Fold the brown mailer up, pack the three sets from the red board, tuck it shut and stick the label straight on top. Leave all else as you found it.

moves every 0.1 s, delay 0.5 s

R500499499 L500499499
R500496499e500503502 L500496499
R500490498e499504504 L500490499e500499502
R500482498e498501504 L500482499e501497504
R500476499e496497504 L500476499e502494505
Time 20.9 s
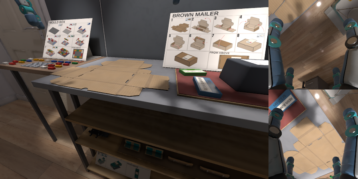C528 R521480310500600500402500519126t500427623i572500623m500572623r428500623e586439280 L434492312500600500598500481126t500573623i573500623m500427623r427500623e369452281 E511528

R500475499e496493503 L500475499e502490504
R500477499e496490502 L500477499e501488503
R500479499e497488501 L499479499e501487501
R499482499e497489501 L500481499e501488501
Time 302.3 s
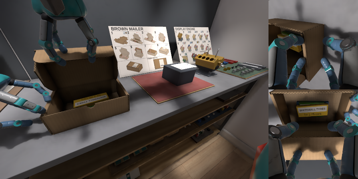C531 R465515313489596525408481534072t500457623i543500623m500542623r457500623e531438329 L436545300556579523474543414051t500532623i532500623m500468623r468500623e390512217 E465531

R500518500
R497515508497500498500
R495512513495500497500t500501500i499500500m500499500r501500500
R494511513500500500500t500508499i489500499m500489498r511500498
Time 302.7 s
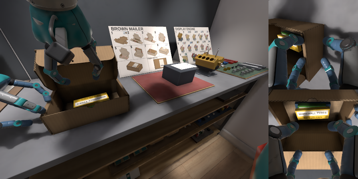C531 R467522307480587545411465528073t500457623i543500623m500544623r457500624e523438325 L436545300556579523474543414051t500532623i532500623m500468623r468500623e390512217 E465531

R495509510504500502500t500502500i497500500m500498500r502500500
Rt500506500i491500499m500491499r509500499
Rt500500501i501500500m500501500r499500500
Rm500501500r499500500
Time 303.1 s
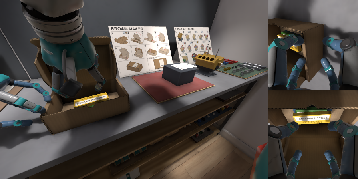C531 R466529309480587545411465528072t500457623i543500623m500543623r457500624e521442326 L436545300556579523474543414051t500532623i532500623m500468623r468500623e390512217 E465531

Ri503500501
Rt500499500
hold
R499499501
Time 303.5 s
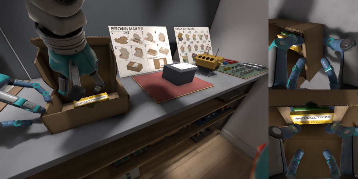C531 R465532311479585548411463527061t500462623i536500623m500537623r463500623e520444326 L436545300556579523474543414051t500532623i532500623m500468623r468500623e390512217 E465531

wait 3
R503485493t500499500i502500500m500502500r498500500
R506470486
R506461486
R504457492498500499500t500498500i502500500m500502500r498500500e515470494 Li490500499
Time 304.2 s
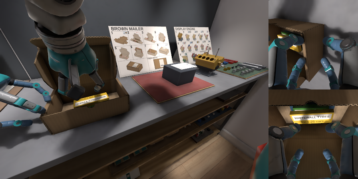C531 R465532312479585548411463527063t500461623i538500623m500538623r462500623e520444326 L436545300556579523474543414051t500532623i532500623m500468623r468500623e390512217 E465531

R500455500497500499500r498500500e519471495
R497454507497500499500e522476497
R493457516497500498500e522483500
R489462525497500498500e519490502
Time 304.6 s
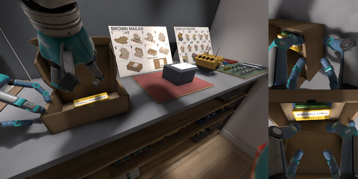C531 R467522307479585548411462527065t500461623i540500623m500540623r461500623e522437325 L436545300556579523474543414051t500532623i532500623m500468623r468500623e390512217 E465531

R486473533497500499500e513499505
R484484538496500498500e507506507
R483497542495500498500e501512508
R483506540495500498500
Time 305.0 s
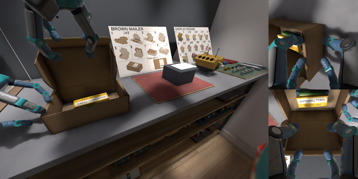C531 R466505309480587545411465528068t500459623i541500623m500541623r459500623e529428323 L436545300556579523474543414051t500532623i532500623m500468623r468500623e390512217 E465531

R489507525
R496502509
Li489500499
hold
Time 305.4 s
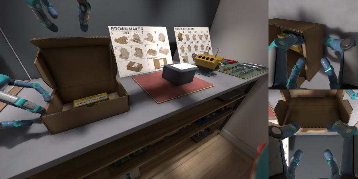C531 R459495325483590539410470530068t500459623i541500623m500541623r459500623e535428326 L436545300556579523474543414051t500532623i532500623m500468623r468500623e390512217 E465531

R500501500
R501508497
R502515494499500499500
R503514491498500499500
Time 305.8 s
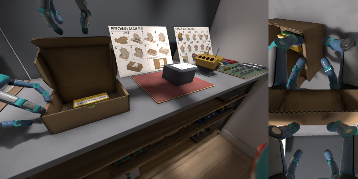C531 R456497332484591537409471531068t500459623i541500623m500541623r459500623e534431327 L436545300556579523474543414051t500532623i532500623m500468623r468500623e390512217 E465531

R504510490497500499500
R504509491497500499500
R503510492496500499500
R502511493495500498500
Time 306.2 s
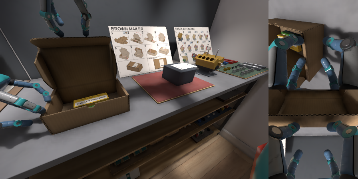C531 R457501330484592537409472531068t500459623i541500623m500541623r459500623e534433328 L436545300556579523474543414051t500532623i532500623m500468623r468500623e390512217 E465531

R502512495494500497500t500501500i499500500r501500500 Lm500501500
R501513498493500497500t500505499i493500499m500494499r506500499
R500514501492500497500t500511498i486500498m500485498r515500498
R499514503493500497500t500520495i474500492m500473492r527500492
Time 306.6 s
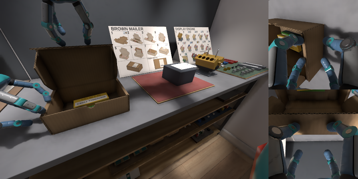C531 R459505326486593533409475532068t500459623i541500623m500541623r459500623e533435329 L436545300556579523474543414051t500532623i532500623m500468623r468500623e390512217 E465531

R499514503495500497500t500526490i465500484m500464484r535500484
R500514501t500516494i477500491m500477491r523500491
R501514500t500506499i494500500m500492499r508500499e497504500
R501513500t500497503i506500507m500501503r499500503
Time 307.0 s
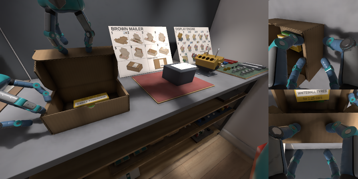C531 R459510325489597523408482535057t500465622i535500622m500535622r465500622e533439330 L436545300556579523474543414051t500532623i532500623m500468623r468500623e390512217 E465531

Rt500495504i510500508m500505504r495500504 Li489500500
Rt500493504i512500509m500507504r493500504 Li490500500
Rt500493504i515500510m500507503r493500503 Li490500500m500499500
Rt500494502i516500510m500506502r494500502 Li490500500
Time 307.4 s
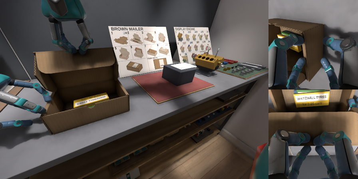C531 R459513324491598519408485535018t500483617i510500612m500515616r485500616e531441331 L436545300556579523474543414051t500532623i532500623m500468623r468500623e389512218 E465531

Rt500496501i516500509m500505501r495500501
Rt500490501i524500508m500514502r487500502
R500504502501500500500i523500505m500514502r486500502
Ri520500503m500513501r487500501 Li489500499
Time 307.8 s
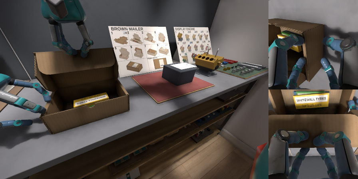C531 R459514324491598518408485535028t500478621i510500613m500520620r480500620e531441331 L436545300556579523474543413050t500532623i532500623m500468623r468500623e390512218 E465531

Ri513500501
Ri504500500m500503500r496500500
Ri494500499m500497500r503500500
Rt500499501i491500499m500495500r505500500 Li489500498
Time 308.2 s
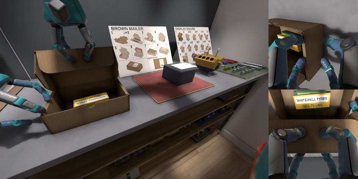C531 R459516324491598518407485535052t500468623i534500623m500534623r466500623e531442331 L436545300557579523474543413051t500532623i533500624m500468623r468500623e390511217 E465531

R500500501
Ri495500500m500496500r505500500
Rt500499500i495500500m500496500r505500500 Lm500501500
Ri494500500m500495500r505500500
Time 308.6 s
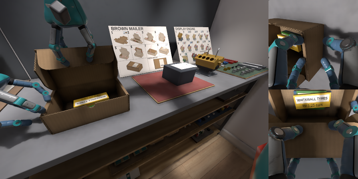C531 R459516324492598519407485535060t500466623i543500624m500540623r460500623e531442331 L436545300557579523474543413051t500532623i533500624m500468623r468500623e390511218 E465531

Ri493500499m500495499r505500499
R502503496503500501500t500501500r505500499
R504507491506500502500i492500499m500495499r505500499
R503506493i492500499r505500499 Li488500499
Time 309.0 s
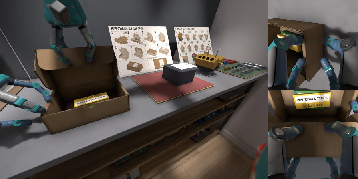C531 R459516324492598519407485535059t500465624i539500624m500537624r462500624e531442331 L436545300556579523474543413051t500532623i533500623m500467623r468500623e390511217 E465531

hold
Ri493500499
R500499501 L500499501500500500500
Ri493500499
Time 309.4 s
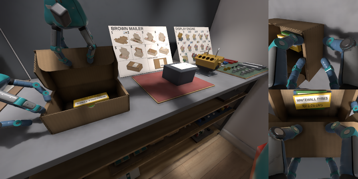C531 R460517323490597523408482534056t500465623i537500623m500535623r465500623e531441331 L436545300556579523474543413051t500532623i533500623m500467623r468500623e390511217 E465531

L500500501i489500498
Ri493500499 Li493500498
R500500499i494500499
R500501499i494500498 L500503500i495500498
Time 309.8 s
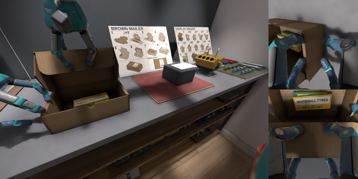C531 R460518322489597524408482534056t500465623i536500623m500535623r465500623e531441331 L436544300557579522475543413051t500532623i531500624m500468623r468500623e390511217 E465531

R501503497502500501500 L500506499500500502500
R503506493504500502500t500499500i496500499m500498500r503500500 L500509499500500503500i496500499
R505510489506501503500i497500499m500499500 L500511498500500504500i496500499
R505514486508501503500r502500500 L500513497i496500500m500499500
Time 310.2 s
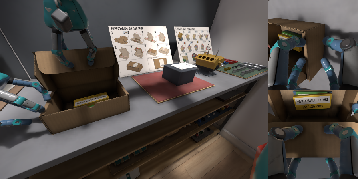C531 R460518322490597524408482534055t500465623i534500623m500535623r465500623e531441330 L436544300557579523475543413051t500532623i528500623m500468623r468500623e390511217 E465531

R505515486509500503500 Li496500501
R505516487509500503500t500498500i501500500m500501500r501500500
R505517488508500504500r499500500 Li496500502
R504518489508500504500i502500501m500502500
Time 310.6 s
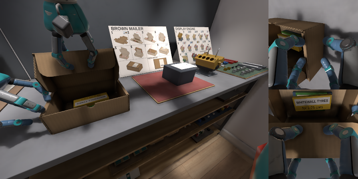C531 R461520320487595529408477533056t500465623i533500623m500535623r465500623e530440330 L436545300556580523474543414050t500532623i530500622m500469623r468500623e390511218 E465531

R505521488508500503500i502500501 Li496500503
R506521487505500501500i502500501 Li496500504
Ri502500501m500496500 Li496500504
R500503499r504500500 Li496500503
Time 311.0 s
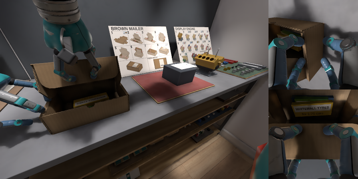C531 R463525315481589541410468529059t500463623i533500622m500536623r464500623e526441328 L436545300556579523475543414050t500532623i531500621m500469623r468500623e390512217 E465531

Rm500496500r504500500 L502512497
hold
Ri499500499r504500500
R500503500502500501500m500496500
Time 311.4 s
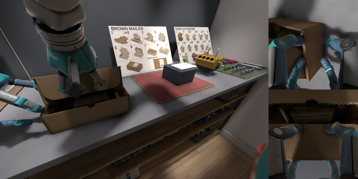C531 R465531311479585549411463526063t500463623i537500623m500539623r461500623e521444326 L436545300556579523474543414051t500532623i532500622m500467623r468500623e390511218 E465531

R501510497505500503500i498500499r505500500
R502514495e487509494
R503513493499501499500i497500500m500496499
R503509493493501497500
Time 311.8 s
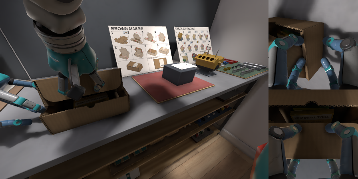C531 R465531311479585548411463526062t500463623i538500624m500538623r462500623e520445326 L436545300556579523475543414051t500532623i532500623m500468623r468500623e390512217 E465531

R504506492488500495500t500501500i496500500
R504502492485500494500 L502506497
R503501491484500494500t500502499 L500492497
R503501492484500494500t500501500i499500500m500498500 L495482494499500504500t500493500i490500500m500507500r507500500
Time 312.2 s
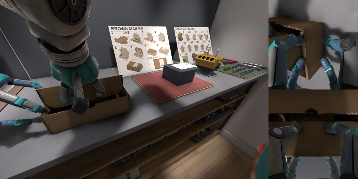C531 R466536309478583552412460525062t500462623i539500623m500537623r463500623e516447325 L436545300556579524475544414051t500532623i533500623m500468623r468500623e390512217 E465531

R503500492485500494500i501500500m500499500 L488478488500499503500t500489500i485500499m500512500r512500500
R503501493485500493500t500499500m500502500r502500499 L483483482500498502500t500488500i485500499m500512500r512500500
R502504495484500493500m500503501 L480488479500498501500t500488500i492500499m500512500r513500500
R501506498484500494500i501500500 L483492483500499501500t500494500i494500499r506500500
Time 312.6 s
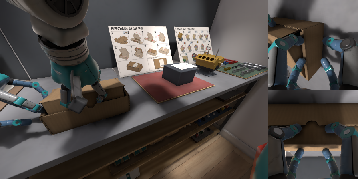C532 R468538305485593534409473532058t500463623i536500623m500535623r464500624e521448328 L436544299555580522474542413051t500532623i531500625m500468623r468500623e389511217 E465531

R501507500485500494500 L492496491t500495500r506500500
R501507500487500495500r498500500 Lt500498499i496500498m500503498r504500498
R501507500491500496500m500501500e501509502 Lt500492496i487500494m500512494r513500494
R501505500495500498500e498506500 Lt500498499i496500498m500504498r504500498
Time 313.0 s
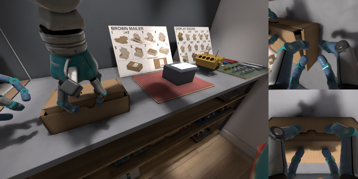C531 R469539302495599512407491536059t500463623i536500623m500536623r465500623e525452331 L429537293552582523475541412026t500519623i516500624m500480623r481500624e384507211 E465531

Rr498500500 Lt500493497i491500495m500510495r510500495
Rr498500501 Lt500490494i486500491m500515491r515500491
Rr497500501 Lt500489494i485500490m500516491r516500490
Rm500501501r497500502 Lt500505502i506500503m500495503r494500503
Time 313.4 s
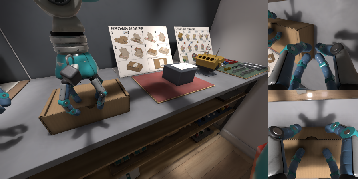C532 R469542302502600494407504537060t500463623i537500623m500537623r465500623e528457333 L426536291552582523475541412012t500513622i510500621m500488621r489500622e383507209 E465531

Lt500503502i503500502m500497502r497500502
R501502499r496500502 Lm500498501
R502486500m500501501 Lt500497499i495500498m500505498r505500498
R504468503t500503500i497500500m500498501r501500501 Lt500502501i505500502m500497502r496500502
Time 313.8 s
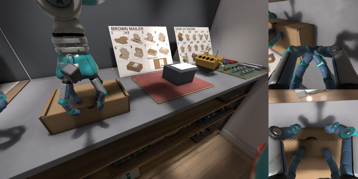C531 R469542302502600492407505537061t500463623i537500623m500537622r465500622e528458334 L426536291552582523475541412002t500508620i505500619m500492619r495500619e383507209 E465531

R516465513501500500500t500511500i490500500m500489500r506500500 Lt500502502m500497502r495500503
R531476523502500501500t500506500i495500500m500494500r503500499
R540485529503500501500t500507498i489500497m500489497r513500496e545484509 Lt500501501
R542488531503500501500t500502500i498500500m500497500r504500500 Li501500501
R541488531503500501500t500502500i497500500m500497500r504500500 Lr499500500
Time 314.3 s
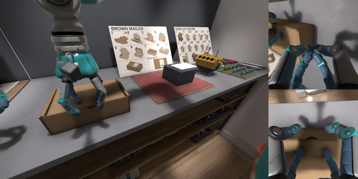C532 R470538302503600492407506537061t500463623i537500623m500538623r462500624e530454334 L426536291552582523475541412006t500510621i507500620m500491621r493500620e383507209 E465531

R542489531502500502500t500503500i495500500m500495499r504500500
R542492531501500503500t500513495i480500493m500480492r520500493
R543494531500500504500t500501500i498500500m500497500r502500500
R543496531499500505500t500496502i506500502m500506502r496500502e556499490
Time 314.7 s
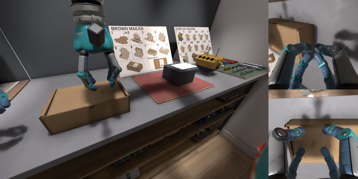C532 R480529311502600495407503537045t500471623i529500623m500529623r468500623e543449337 L426536291552582523475541412012t500513623i512500623m500488623r488500623e383507209 E465531

R544497531498500506500
R544498531498499507500
R544500531497499508500m500503501
R544500531496500509500r499500500
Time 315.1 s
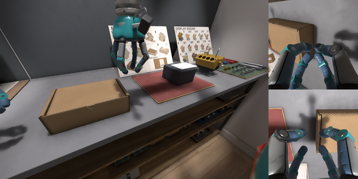C532 R500525326497600498407498537023t500480620i517500620m500517619r482500620e572446337 L426536291552582523475541412012t500513623i513500623m500488623r487500623e383507209 E465531

R543499531496500509500
R543499531497499508500
R543500530497499508500
R544500530497500508500
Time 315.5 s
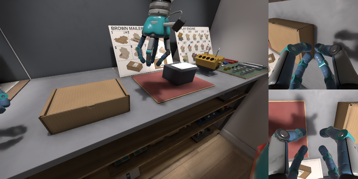C531 R516524338489599495407491536038t500473623i526500623m500525623r475500623e590447332 L426536291552582523475541412012t500513623i513500623m500488623r487500623e383507209 E465531

R544499531497500508500
R544499531497499508500
R543500530496499509500
R543500530496499509500e496505505
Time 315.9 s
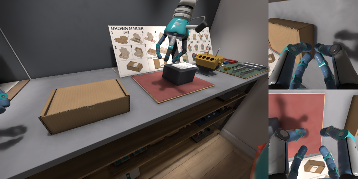C531 R536524354475596488409480537040t500473623i526500623m500527623r474500623e609450321 L426536291552582523475541412012t500513623i513500623m500488623r487500623e383507209 E465531

R543500531497499508500
R541499530498499508500
R540500528497500507500
R528499520498500505500
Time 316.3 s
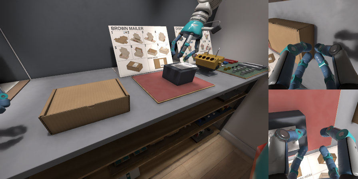C531 R554525367463591483412471538040t500473623i526500623m500527623r474500623e612452319 L426536291552582523475541412012t500513623i513500623m500488623r487500623e383507209 E465531

R512499508
hold
hold
hold
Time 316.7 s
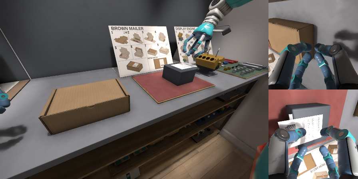C531 R572525380452585478416462539040t500473623i526500623m500527623r474500623e607458325 L426536291552582523475541412012t500513623i513500623m500488623r487500623e383507209 E465531

R500499500
R500502500
R500513499
R501524499e500516502
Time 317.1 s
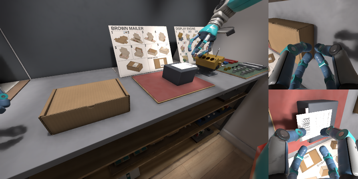C531 R577525384449583477417460540040t500473623i526500623m500527623r474500623e606460327 L426536291552582523475541412012t500513623i513500623m500488623r487500623e383507209 E465531

R501528500500499500500e500524503
R501526499e500522502
R496520497e501514500
R492512495e503507499
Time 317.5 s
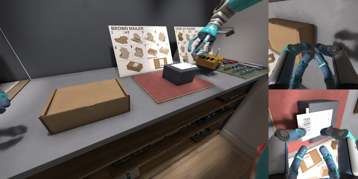C531 R577528384449583477417460540040t500473623i526500623m500527623r474500623e605461327 L426536291552582523475541412012t500513623i513500623m500488623r487500623e383507209 E465531

R489504494
R490500494
hold
hold
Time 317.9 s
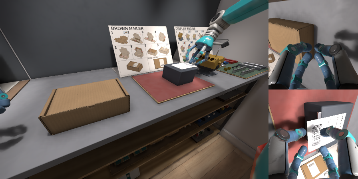C532 R576539383449583476417460539040t500473623i526500623m500527623r474500623e605469328 L426536291552582523475541412012t500513623i513500623m500488623r487500623e383507209 E465531

R500498500
hold
Rt500502500i499500500m500498500r501500500
R502499500t500505498i495500498m500494498r506500498
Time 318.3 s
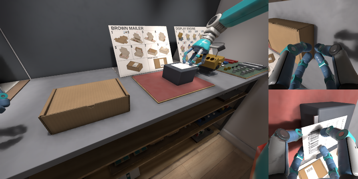C531 R572540381449583476417460539040t500473623i526500623m500527623r474500623e607469327 L426536291552582523475541412012t500513623i513500623m500488623r487500623e383507209 E465531

R503500500t500505500i495500500m500495500r505500500
R502499500t500504500m500496500
R502498500t500503501i497500501m500497501r503500501
R503497501t500504500i496500500m500496500r504500500
